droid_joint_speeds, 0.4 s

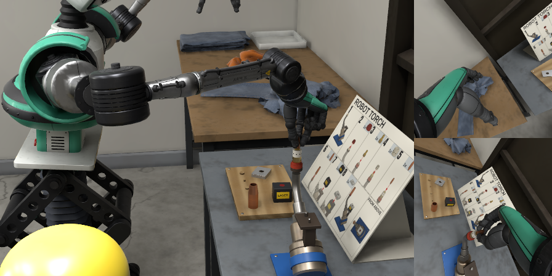R joints 118 67 -110 95 112 -56 -22, 539 -273 284, -1 0 -100, 71 70 -1, 1, tips 15 36 124, 23 53 125, 6 51 123, -10 40 65, -21 40 58. L joints 66 74 -13 107 79 -105 20, 433 401 463, 0 0 -100, -100 0 0, 96, tips 15 12 123, 21 -106 124, 4 -106 125, -13 -107 122, -28 -104 102. Torso joints 268. Base. Camera 243 -1446 777, 7 92 -38, 100 -9 -2

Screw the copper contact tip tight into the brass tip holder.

[0.19, 0.08, -0.16, 0.38, -0.85, 0.08, 1.51, 1.00, 0.002, 0.015, -0.008, -0.002, -0.013, -0.007, 0.000, -0.005, -0.004, 0.000, 0.000, -0.006, 0.002, 0.000, -0.003, 0.00, 0.00, 0.00, 0.00, 0.00, 0.00, 0.00, 0.00, 0.000, 0.000, 0.000, 0.000, 0.000, 0.000, 0.000, 0.000, 0.000, 0.000, 0.000, 0.000, 0.000, 0.000, 0.000, 0.000, 0.000, 0.000, 0.000]
